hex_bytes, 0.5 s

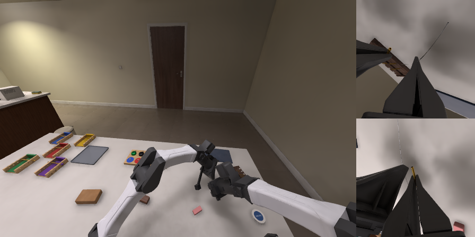R 220 616 394, -25 82 51, 35 57 -75, 3. L 202 634 429, 63 78 6, -58 42 70, 0. Camera 672, 0 48 88, 100 0 0

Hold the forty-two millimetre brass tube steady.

347811876B106BF64BFB6800800800800800800FFF
